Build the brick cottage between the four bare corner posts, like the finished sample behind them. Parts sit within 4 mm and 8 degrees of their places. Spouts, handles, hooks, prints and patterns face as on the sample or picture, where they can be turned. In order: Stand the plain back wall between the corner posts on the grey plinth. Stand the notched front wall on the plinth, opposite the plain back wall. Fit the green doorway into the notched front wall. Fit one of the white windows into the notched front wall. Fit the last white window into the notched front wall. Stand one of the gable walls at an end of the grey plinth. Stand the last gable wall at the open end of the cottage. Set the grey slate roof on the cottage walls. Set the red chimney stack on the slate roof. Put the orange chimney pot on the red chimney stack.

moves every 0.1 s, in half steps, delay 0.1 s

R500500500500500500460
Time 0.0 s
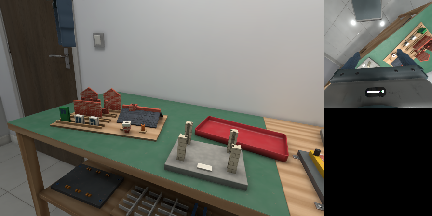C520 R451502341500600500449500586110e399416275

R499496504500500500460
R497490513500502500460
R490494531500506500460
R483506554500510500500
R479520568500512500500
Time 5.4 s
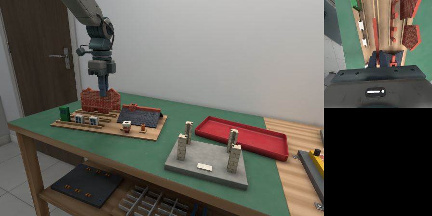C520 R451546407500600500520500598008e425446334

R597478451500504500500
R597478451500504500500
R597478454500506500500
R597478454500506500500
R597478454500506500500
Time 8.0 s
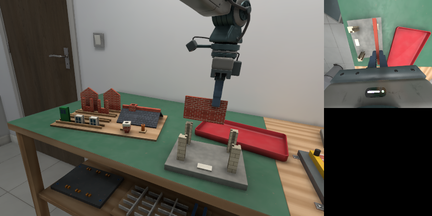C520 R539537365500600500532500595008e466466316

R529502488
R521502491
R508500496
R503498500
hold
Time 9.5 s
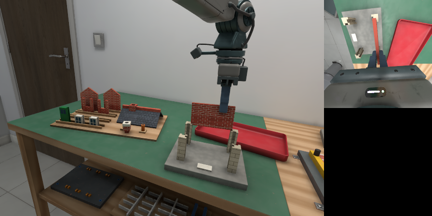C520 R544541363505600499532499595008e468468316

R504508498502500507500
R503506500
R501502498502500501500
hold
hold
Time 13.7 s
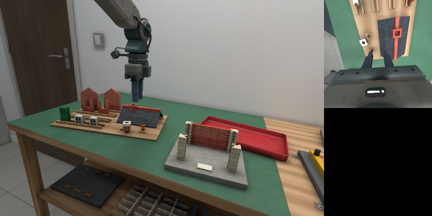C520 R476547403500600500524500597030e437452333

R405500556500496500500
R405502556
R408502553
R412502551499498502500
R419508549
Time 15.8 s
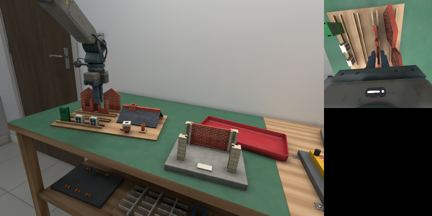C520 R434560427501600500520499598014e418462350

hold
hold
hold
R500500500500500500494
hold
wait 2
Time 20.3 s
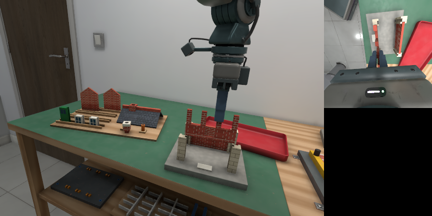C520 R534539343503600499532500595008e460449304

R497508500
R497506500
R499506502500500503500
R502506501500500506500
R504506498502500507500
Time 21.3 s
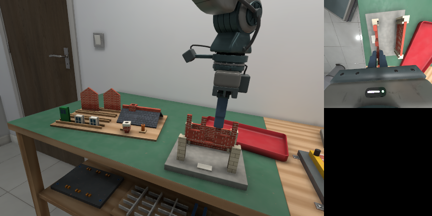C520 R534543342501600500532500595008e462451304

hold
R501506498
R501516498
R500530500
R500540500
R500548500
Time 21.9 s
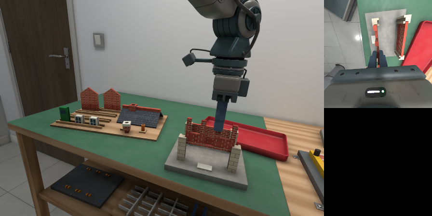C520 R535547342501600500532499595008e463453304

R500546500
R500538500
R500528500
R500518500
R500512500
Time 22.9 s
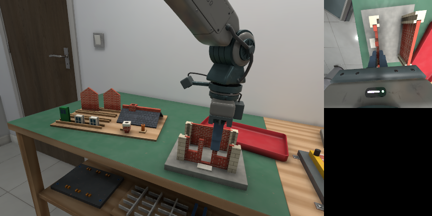C520 R535558342501600500532500595019e466457306

hold
hold
R500494500
R500482500
R492466504
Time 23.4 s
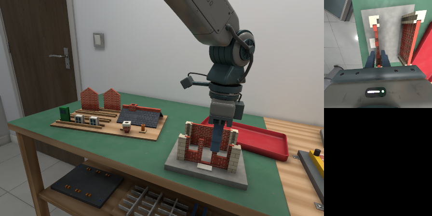C520 R535557342501600500532500595019e466457306

R477452512
R455452522502500501500
R434466531500498503500
R419484539500498503519
R409494546500498503500
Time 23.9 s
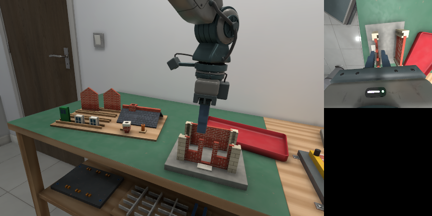C520 R524548348500600501532499595019e459449306

R402498548502498504500
R400500549500498506500
R400500549500496506500
R400502549500496506500
R399500548502496504500
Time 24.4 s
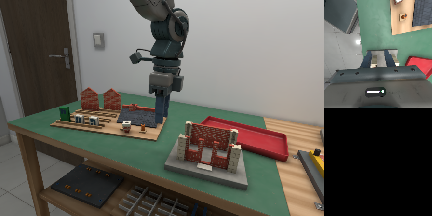C520 R495547362496600502529500596038e445439311

R400500549502496504500
R400502549500496506500
R402502548500498506500
R402502548500498506500
R400500549500496506500
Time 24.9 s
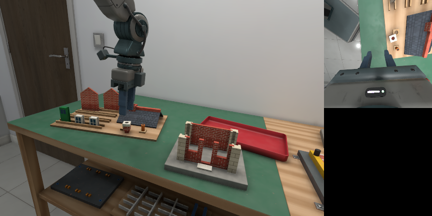C520 R472548373492600502527500596038e436436314

R400500549502496507500
R402500548503496505500
R402500548502496504500
R400502549500496506500e475502523
R400502549e476506525
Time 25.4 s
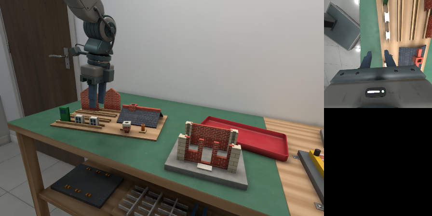C520 R442548388487599503523500597038e426435321

R403502549502498504500e471506525
R405502548502498504500e468508528
R409504546502498504500e470512529
R415510541500498503500e473514529
R426516534500498503500
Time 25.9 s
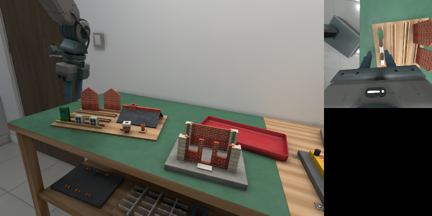C520 R420549399484599503521500598038e419437327

R445522527
R469524515
R486518507
R496508502
hold
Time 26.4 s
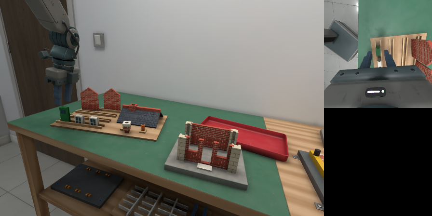C520 R409554404483598503521500598038e415441333

hold
hold
R500506500
R500514500
R500524500501498498500
R500530500
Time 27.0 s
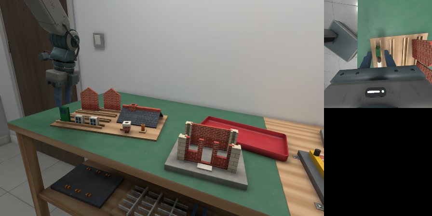C520 R409556404483598504521500598038e415442334

R500528500
R503520500
hold
hold
R500500500500500500475
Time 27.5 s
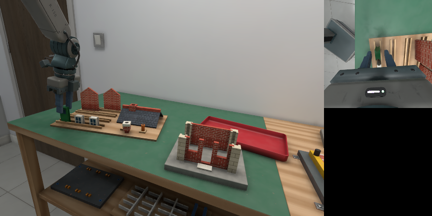C520 R409561404484599504520499598038e416444336

hold
hold
hold
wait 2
R500486500
R501472498
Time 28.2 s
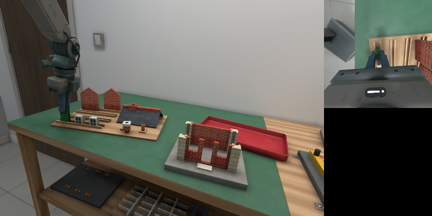C520 R409561404484599504520500598015e416444336

R511452493
R524440487
R542438478
R557446470500502500500
R578462461
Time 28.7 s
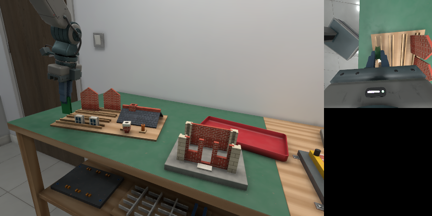C520 R416548401484599504520499598015e417437327

R591478454500502500500
R600488451500502500500
R598490449500504500500
R598488449500504500500
R600488451500504500500
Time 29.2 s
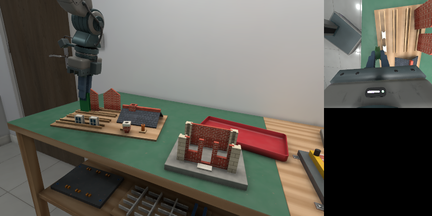C520 R440542389484599505523499597014e426433317

R600490451
R598490452500504500500
R598490452
R598490449500504500500
R598488449
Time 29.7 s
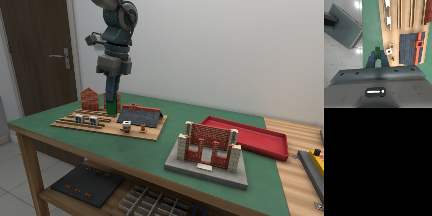C520 R464540377484599506525499597014e433433312

R598488449501504498500
R600490451501504498500
R600490451500504500500
R600490451500504500500
R600490451
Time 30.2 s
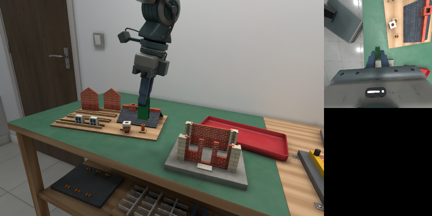C520 R493537362484598507529498596014e446438306

R597490451501502498500
R597492451500504500500
R594496454e552536482
R589502457
R575508461501502498500
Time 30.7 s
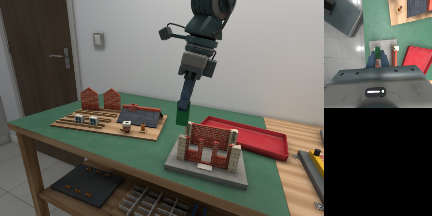C520 R516535351484598507531498595014e456444303

R560514470
R538520480
R521522491
R508512496
hold
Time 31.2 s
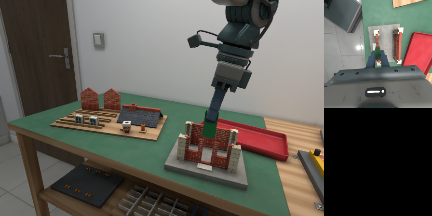C520 R530539344485598508532497595014e465453301

hold
hold
R499506502
R502510501
R502514501
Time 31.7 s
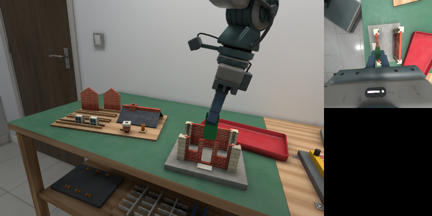C520 R530540344485599508532497595014e465453301

R500512500
R498512499
R500510500
R500508500
hold
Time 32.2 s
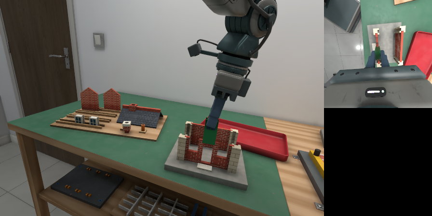C520 R530543344485599508532497595014e466454301

hold
hold
R500510500
R500522500
R500540500
R500550500
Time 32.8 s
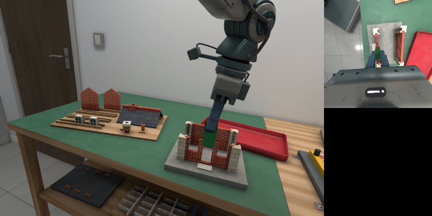C520 R530545344485599508532497595014e467455302

R500550500
R500542500
R500528500
R500518500
hold
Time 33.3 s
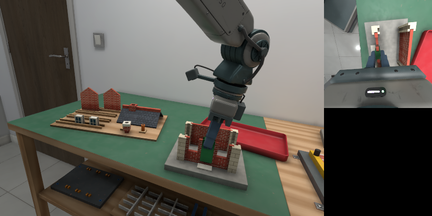C520 R530557344485599508532497595014e469459303

hold
R500502500500500500511
hold
hold
hold
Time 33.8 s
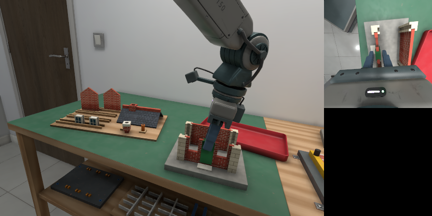C520 R530558344485599508532497595026e470460303

hold
R501486498
R497472500
R484456510
R466450521
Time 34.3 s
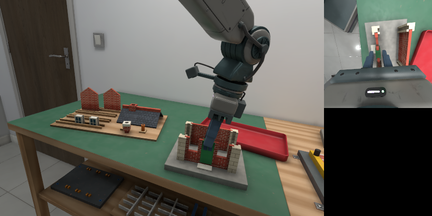C520 R529553344485599508532497595026e468457303

R445460534499498502500
R425476542499498502512
R412492551499498502500
R405500556500496500500
R404506557500496500500
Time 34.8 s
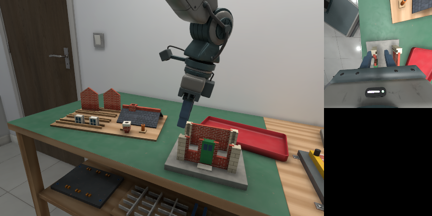C520 R510547356484599507530498595038e456446307

R402508556500496500500
R402510556499496502500
R404512557499494502500
R404512557
R405512556500496500500
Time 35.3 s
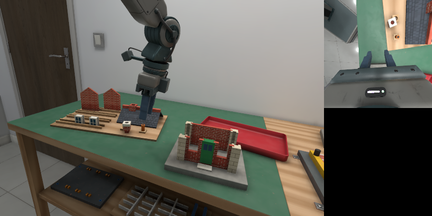C520 R487549370484599506526499596038e447442313

R404510555499496502500
R404510557499494502500
R404512557
R404512557500496500500e468504531
R407512554500496500500
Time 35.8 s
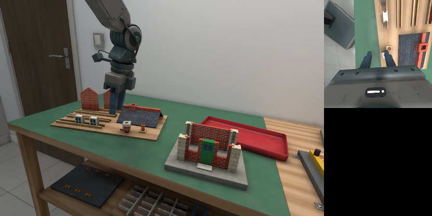C520 R461552385483598504523499597038e437441321

R412516551500496500500
R423522545
R438526536
R461528524499500502500
R478524513
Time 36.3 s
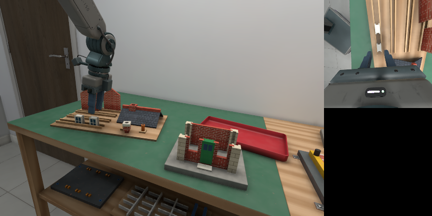C520 R440559397483598503521500598038e429444331

R492514506
R497504500
hold
hold
R500506500
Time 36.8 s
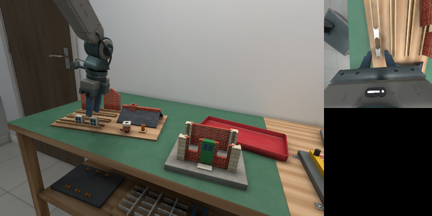C520 R439561398483598503521500598038e429446332

R500512500501498498500
R501524498
R501530498
R501526498
R500518500
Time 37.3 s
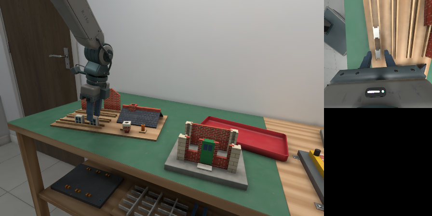C520 R439566398483599503520500598038e430448334

hold
hold
hold
R500500500500500500475
hold
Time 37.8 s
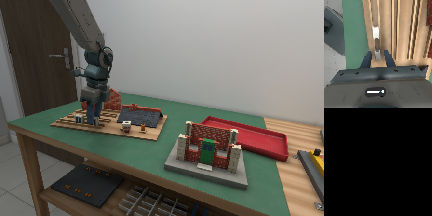C520 R439567398483599504520500598022e430449335

hold
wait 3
R500488500
R503474497
R518456489
R537448479500502500500
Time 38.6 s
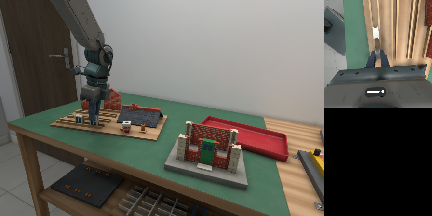C520 R439565398483599504520500598014e430447334

R556452469
R568460460500502500500
R579466454500502500500
R588470449500502500500
R595474447500504500500
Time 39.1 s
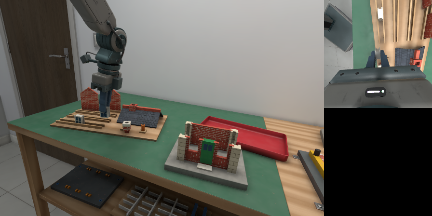C520 R456553388484599504521499598014e435441322

R596478445500504500500
R596480445500504500500
R596480445500504500500
R596480445500504500500
R595482444500504500500
